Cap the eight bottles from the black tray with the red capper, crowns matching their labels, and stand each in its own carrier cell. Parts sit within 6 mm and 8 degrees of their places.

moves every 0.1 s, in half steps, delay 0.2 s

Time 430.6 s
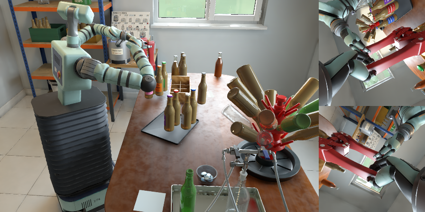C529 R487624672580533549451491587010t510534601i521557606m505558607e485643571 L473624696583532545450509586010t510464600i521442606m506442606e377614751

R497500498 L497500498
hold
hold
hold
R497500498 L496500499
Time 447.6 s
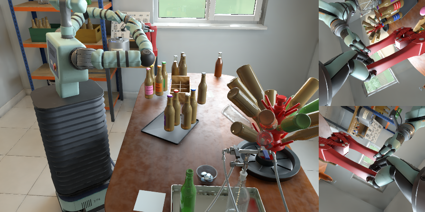C529 R490603688585535538462492592010t511533602i521556606m505557606e484613586 L479603713587535534461509592010t511465601i521443606m506442606e364585747

B499465463
L505494484 B498457454
B497450445
B496444438
B495439433
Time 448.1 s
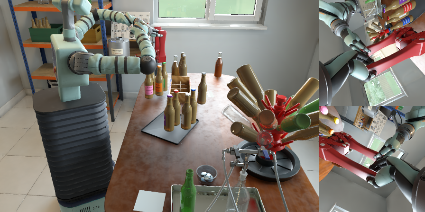C529 R507603654590535527475492596010t511533602i522556606m505557606e486613557 L499603681591535522474509596010t510465601i521443606m506442606e387584733

B494436430
B494434427
B495433426
B495433427
B495435429
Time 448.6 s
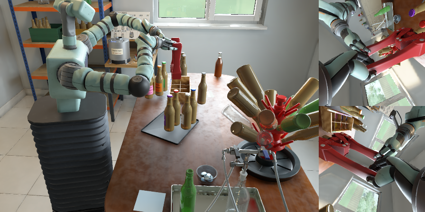C529 R524603584594535502501492600010t511533602i522556606m505557606e479613498 L523603611594535497500509600010t510465601i521443606m506442606e427584693

B495438432
B495443437
Rt503525485i497486496 B496450444
B497457452
B498465461
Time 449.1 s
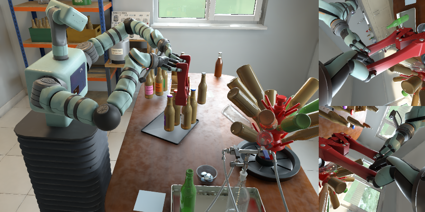C529 R522603511591535478526491596010t511533602i521556606m505557606e457613440 L529603538590535473525509596010t510465601i521443606m506442606e458584641

B499473471
B500482481
Lt504477486m500513496 B500492492
hold
hold
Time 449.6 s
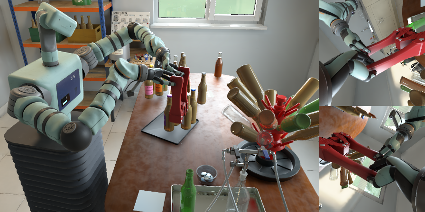C529 R515603480588535468537491592010t511534601i521557606m505557606e440613414 L525603506586535463536509593010t510465601i521443606m506442606e468584613

hold
hold
hold
hold
hold
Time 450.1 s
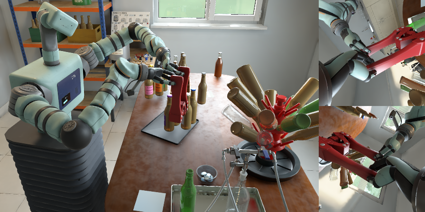C529 R516603482588535468537492592010t511534601i521557606m505558607e439613413 L525603507586535463537510593010t511464601i521442606m507441607e468584612

hold
hold
R492508501 L489508501
R484522500500498500500 L483524499500498500500
R476542499500496500500 L474544500501496498500
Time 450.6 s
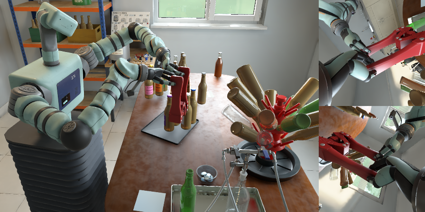C529 R515603482588535468537492592010t511534601i521557606m505558607e439613413 L525603507586535463536510593010t511464601i521442606m507441607e468584612

R470558499498496499500 L465560503501494498500
R463576502498496499500 L456578504498494499500
R456588504498494499500 L449590503498494499500
R455594503498492499500 L446594504500492497500
R453594501498492499500 L448594505500492497500
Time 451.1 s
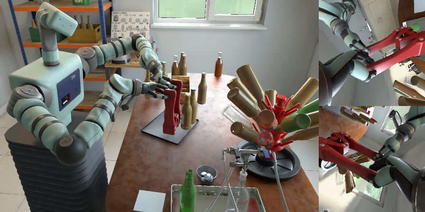C529 R508620482589535471533492594010t511534601i521557606m505558607e435624409 L517620508588534466533510594010t511464601i521442606m507441607e471601615

R454594500498494499500 L448594505500492497500
R456592501498494499500 L448592505501492498500
R460580502498494499500 L453582504500494500500
R468568502500496500500 L462568503500494500500
R476548501500496500500 L470548502t503476485
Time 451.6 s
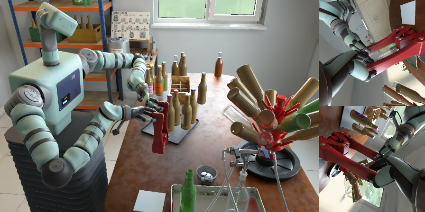C529 R497646483592533478526493596010t511534601i521557606m505558607e422643405 L503647509590532472526510596010t511464601i521442606m507441607e469629617

R484530500499498502500 L482530501502498501500
R493512499501500508500 L490512500503498510500
R498500499504500518500 L497500500505498517500
R501494498506500525500 L502496501507500523500
R503496500506502528500 L503498500506500528500e521452496
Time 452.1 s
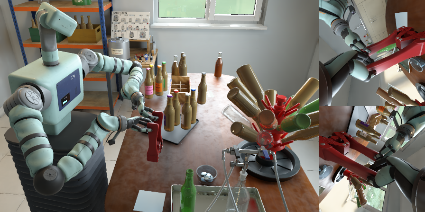C529 R492657483591537480524493597010t511534601i521557606m505558607e415650405 L498657510590537475522511597010t510464600i521442606m507441607e465640616

R503500500505502527500 L503502500505500527500
R501502498504500524500 L502504501505500522500
R501502498504500521500 L500504500505500522500
R501504498504500521500 L501504498505500522500
R501508498504500521500 L503506500505500522500
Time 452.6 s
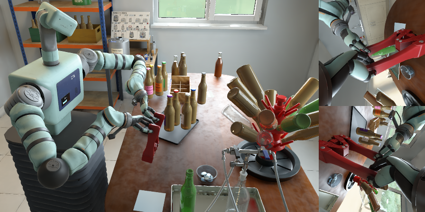C529 R493658483579559483525494596010t511534601i521557606m505558607e420642403 L499659510579558477520511597010t510464600i521442606m507441607e469631615

R503510500504500521500 L502510501505500519500
R503510500504502521500 L502510501505500519500
R503510500504502521500 L503512500505500522500
R503514500505500522500 L501514498505500522500
R504516498504500521500 L501518498505500522500
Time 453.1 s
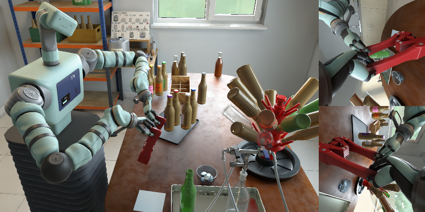C529 R494663483566574485527495596010t511534601i521557606m505558607e424636403 L500663510565573480518510598010t510464600i521442606m507441607e472624613

R502518497504500521500 L503518500505500522500
R501520498503500522500 L503518500504500521500
R503520500503500522500 L501520498504500521500
R503524500505500522500 L502524501507500521500
R504524498505500522500 L503524500507500521500
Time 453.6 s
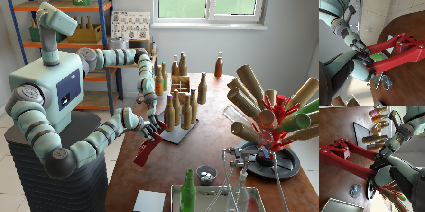C529 R495669482549586489528497596010t511534601i521557606m505558606e427633405 L501670509549586483516510598010t510464600i520442606m507441607e474619610

R504524498504500521500 L501526498505500522500
R504528498504502521500 L501528498505500522500
R504530498504502521500 L503528500504500521500e510498477
R503530500503500522500 L503530500504500521500e510504477
R503530500503500522500 L503532500505500522500
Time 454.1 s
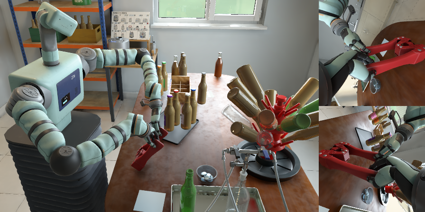C529 R496678482531595493529497596010t511534601i521557606m505558606e430633407 L502679509530595488514508599010t510464600i520442606m507441607e476618605

R504532498504500521500 L503532500505500522500
R504534498504500521500 L503534500505500522500
R504534498504500521500 L503536500507500521500
R504536498504500521500 L503536500507500521500
R504538498504500521500 L503538500504500521500
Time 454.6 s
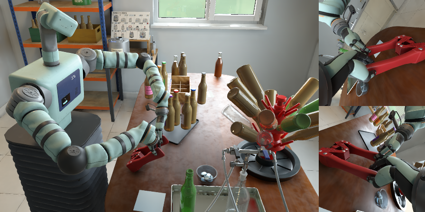C529 R497688482511599498529499596010t511534601i521557606m505558606e433636412 L503689509510599492512507599010t510464600i520442606m507441607e478622600

R504538498504500521500 L503540500504500521500
R504538498503500522500t502524485i499486496 L503540500507500521500t505477486i498515496
R506540499501500521500 L504540498507500521500
R507548498503500522500 L506548499505500522500
R507554498505500527500 L507556501506500525500
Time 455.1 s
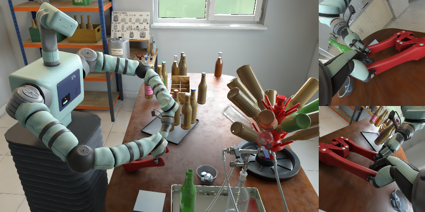C529 R499700482490599502529501596010t511534601i522557606m505558607e437642420 L504700508489599497511505599010t510464600i520442606m507441607e478632592

R506550499503500525500 L506552499506500525500
R504542498502500520500 L503542500505500519500
R500522497501500511500 L500524500504500511500
R496504499 L497506500
R496496499497498498500
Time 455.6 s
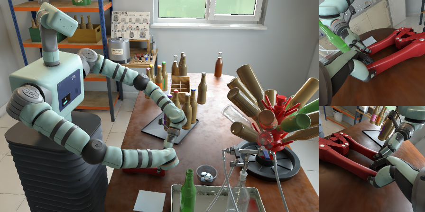C529 R500714482468594507529502596010t510535601i523557606m505558607e443648437 L506714508467595500510503599010t510464600i521442606m507441607e476644578

hold
R497496500500498500500t503519491i497490498m499489497 L499498502t504482490i498512497m499511496
R497496500500500500500t501507497i499497499m500496499 Lt501493497i499504499m500504499
Rt500499500i500501500m500501500 Lt500501500i500499500m500499500
Rt500499500 Lt500501500i500499500m500499500
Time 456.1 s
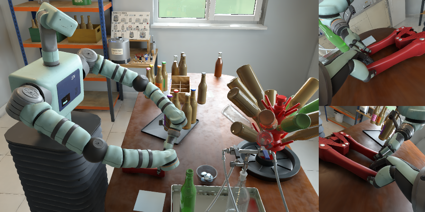C529 R500714482467594507528503596011t510534601i522557606m505558607e444648440 L506715508467594501510502599011t510464600i520442606m507441607e476645576

Rt500499500i501502500m500502500 Lt500501500i500498500m500498500
Rt500499500 L497494500t500501500i500499500
Rm500501499
hold
R497496500501500498500t501495501i499501500 L497496500498500499500t500501500i500499500
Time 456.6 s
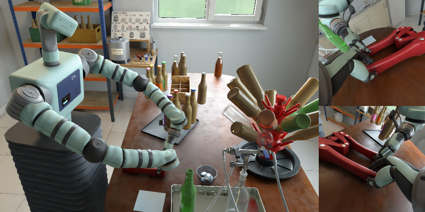C529 R500714482468594507528503596016t510532601i523560606m505561607e443648439 L506714508467595501510502599016t510466601i521439606m507438607e476645576

R497496500507500495500t502493502i498499499m500498499 L497498500491500498500
R496496499513500490500t502491502i497500499m500499499 L494498501485500496500t501507502m499500499
R496496499516500487500t502493502i498500499m500499499 L494496501479500494500t502510502i500501499m499502498
R494496501517500485500t501493501i499501500m500501500 L494496501478500493500t502511502i499502499
R496496502518500484500t501495501 L496496499476500491500t502509502i499501500m499500499e479534514
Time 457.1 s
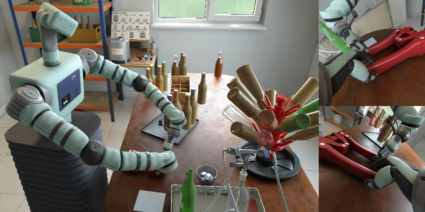C529 R500714482473595513528495596023t511524603i521559605m505560606e442650437 L505715508469595494510510599020t510470602i521438606m507438607e475646578

R496496502518500484500i500501500 L496494499478500493500t501506502
R494484501514500488500 L494484501482500496500t501504501
R494468501511500493500t500499500e493496477 L497468500487500497500
R497450500505500497500 L498450499
R498440499 L497440500
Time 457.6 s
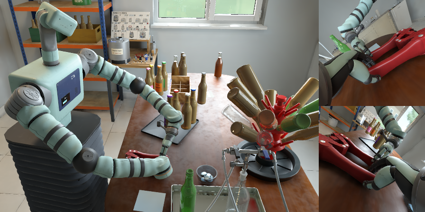C529 R500712482485595527527478594030t512518605i520561605m505561606e436654432 L505712507475594476511528595030t513482604i520439606m506439605e471652584

R497444500 L496444502
R496456502 L497458500
R497474500 L497476500
hold
hold
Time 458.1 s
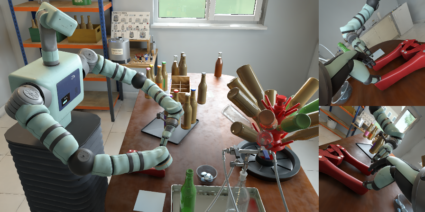C529 R500699483486595528526476594030t512518604i520561605m505561606e436649424 L505700507475593474511529595031t513482604i520439606m506439605e473647591

hold
hold
hold
L498496499
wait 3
L497482500
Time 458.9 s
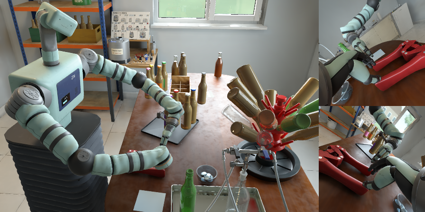C529 R500699482486595528526476594030t512518604i520561605m505561606e436649424 L505700507475593474511529595031t513482604i520439606m506439605e473647591

L497466500
L497446500
L497426500
L497412500
L497404500
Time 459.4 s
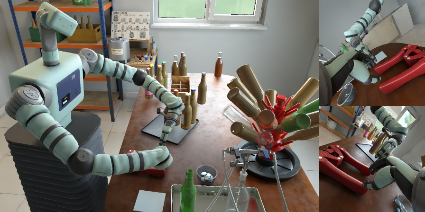C529 R500699482486595528526476594030t512518604i520561605m505561606e436649424 L505691507475593474511529595031t513482604i520439606m506439605e474644593

L498402499
L498404499e514446508
L497410500
L497418500
L497438500
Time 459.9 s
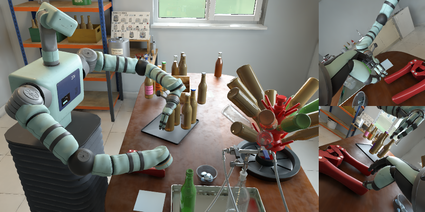C529 R500699482486595528526476594030t512518604i520561605m505561606e436649424 L505666507476593474511529595031t513482604i520439606m506439605e477630598

L497460500
L497480500
hold
hold
hold
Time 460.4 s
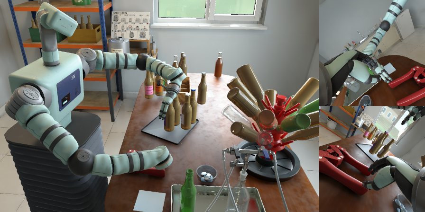C529 R500699482486595528526476594030t512518604i520561605m505561606e436649424 L505654507475593474511529595031t513482604i520439606m506439605e478623599

L497496500 B500507498
B499518496
B498531493
B497542491
B497551489
B497557488
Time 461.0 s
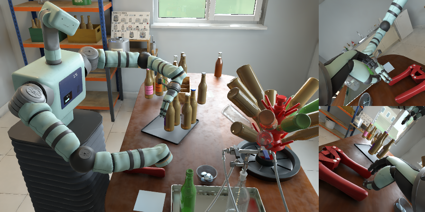C529 R501699489487595529528476593030t512518604i520561605m505561606e436649430 L506654513475593475513529595031t513482604i520439606m506439605e481623605

B496561487
B496562486
B497560487
B497556488
B497549490
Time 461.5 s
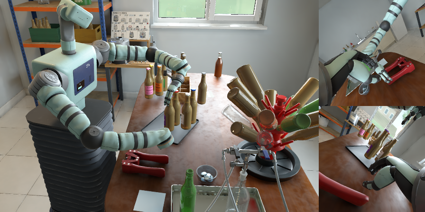C529 R505699516488595529532476592030t512518604i520561605m505561606e437649459 L512654540473593476518530594031t513482604i520439606m506439605e490623631

B497540491
B498529494
B499516497
hold
hold
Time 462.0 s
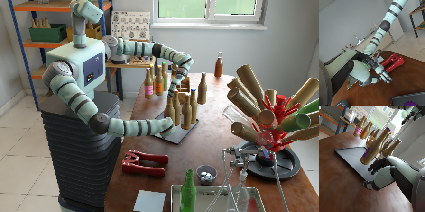C529 R509699535489595529535477591030t512518604i520561605m505561606e439649481 L517654559473593476521530593031t513482604i520439606m506439605e499623651

hold
hold
hold
hold
hold
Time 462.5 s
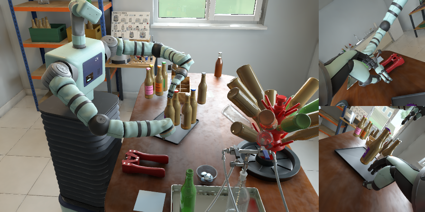C529 R509699534489595529535476591030t512518604i520561605m505561606e439649482 L517654558473593477521529593031t513482604i520439606m506439605e499623652

hold
hold
hold
L499496507503492500500t500501500i500499500
L500494516504482501500t500502500i500498500m500498500
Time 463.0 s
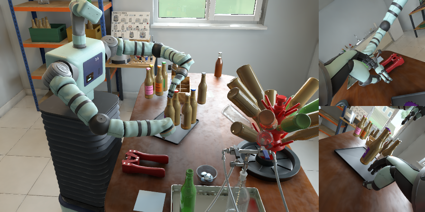C529 R509699534489595529535476591030t512518604i520561605m505561606e439649482 L517654558473593477521529593031t513482604i520439606m506439605e499623652

L500492520504472501500
L500492523507466501500t500502500i500498499
L501490524508466499500t500502500i500498499m500498500
L503488522507466501500t500502500i500498500
L503488522509464502500t500503500i500497500m500498500
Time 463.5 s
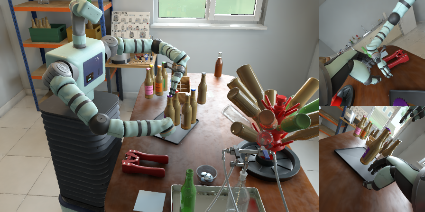C529 R509699534489595529535476591030t512518604i520561605m505561606e439649482 L518653563478594476498524597035t513484604i520437605m506437605e497619660

L501488524509464502500t500503500m500498500
L501490524507466501500t500503500i500498500m500498500
L500492523507466501500i500498500m500498500
L501492524509466502500t500502500i500498500m500498500e489456514
L503492522509464502500t500502500i500498500m500498500
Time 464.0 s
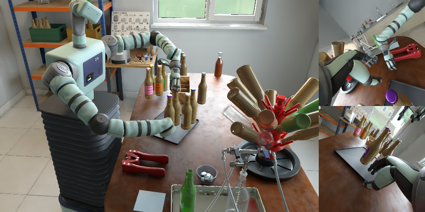C529 R509699534489595529535476591030t512518604i520561605m505561606e439649482 L519651569485596476466517592042t512488604i520434605m506434606e494609669

L503494522509464502500
L501496524507466501500
L501498524508464499500
L503498522509464502500
L503498522509464502500
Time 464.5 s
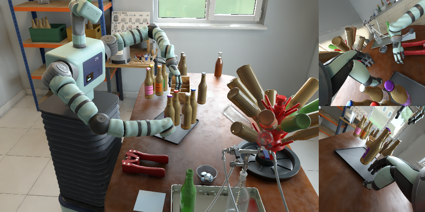C529 R509699534489595529535476591030t512518604i520561605m505561606e439649482 L521650576492598480437511577046t512490604i520432605m506431605e490599673

L501502521509464502500
L501504521507464501500
L503504522508466499500
L503504522510466500500
L501506521509464502500
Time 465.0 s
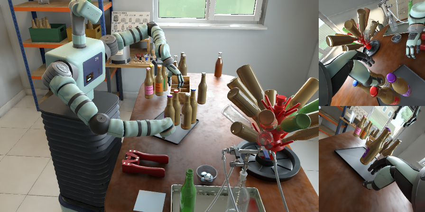C529 R509699534489595529535476591030t512518604i520561605m505561606e439649482 L522652582497599485415505552046t512490604i520432605m506431605e490596674

L501506521507464501500
L502506520508464499500
L502508520510466500500
L502508520509466502500
L502508520509464502500
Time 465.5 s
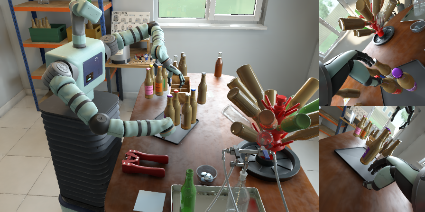C529 R509699534489595529535476591030t512518604i520561605m505561606e439649482 L524654589500600492402502521046t512490604i520432605m506431605e491595671

L502508520507466501500
L501504518507472501500
L499502514506478499500
L499500507503488500500
hold
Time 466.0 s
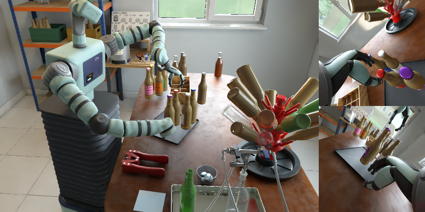C529 R509699534489595529535476591030t512518604i520561605m505561606e439649482 L525657594500600499400500491046t512490604i520432605m506431605e493593665

hold
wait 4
L498508499
L500522497
L500536497
L500544500t500496500i500503500m500503500
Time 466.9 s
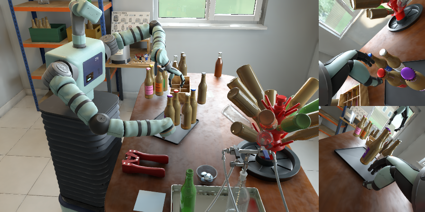C529 R509699534489595529535476591030t512518604i520561605m505561606e439649482 L525658595500600500401500488046t512490604i520432605m506431605e494593664

L498538499t500494500i500505500m500505500e509518489
L497528500i500505500m500505500
L497514500t500496500i500505500m500506500
Lt500496500i500505500m500505500
Lt500496500i500505500m500506500
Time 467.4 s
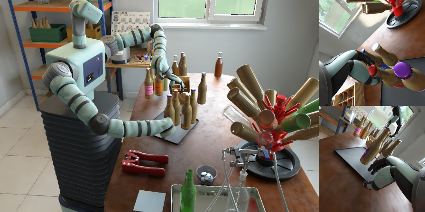C529 R509699534489595529535476591030t512518604i520561605m505561606e439649482 L526669594500600500401500488037t512485604i520436605m506436605e496598662

Lt500496500i500505500m500506500
Lt500496500i500505500m500506500
Lt500501500i500505500m500506500
Li500505500m500500499
Lt501494499i500501500m500503499
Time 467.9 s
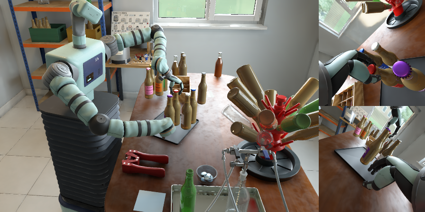C529 R509699534489595529535476591030t512518604i520561605m505561606e439649482 L526669594500600500401500488025t512481605i520443605m506444606e496598662

Lt501484497i499503499m499506498
Lt502478494i499507497m499509496
L497494500t501484496i499506498m499508497
L497488500t501484496i499507498m500510497
L497478500500498500500
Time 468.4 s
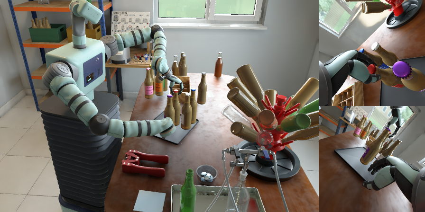C529 R509699534489595529535476591030t512518604i520561605m505561606e439649482 L526669594500600500401500488022t513479604i520445605m505445606e496598662

L498464503t501482495i499508498m500511496
L499456507t501480494i499509497m500512495
L500464513501496498500t502478493i499510497m500513494
L501480521501494498500
L504492534500492500500m499513494
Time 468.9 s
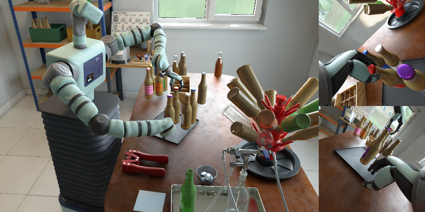C529 R509699534489595529535476591030t512518604i520561605m505561606e439649482 L526664595500600500401500487021t513479604i520446605m505445606e495595663

L507494543500488500500
L509492556500486500500
L511490567500484500500
L512482576500480500500
L512474581502478501500
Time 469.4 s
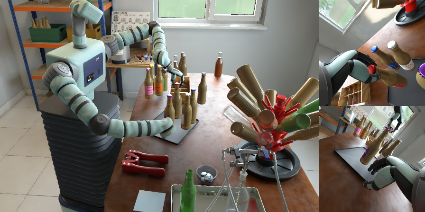C529 R509699534489595529535476591030t512518604i520561605m505561606e439649482 L528662606500600500403500478021t513479604i521447605m506445606e491594671

L514466585502478501500
L516458589501478498500
L515452591501478498500
L515448591500476500500
L515452591500476500500
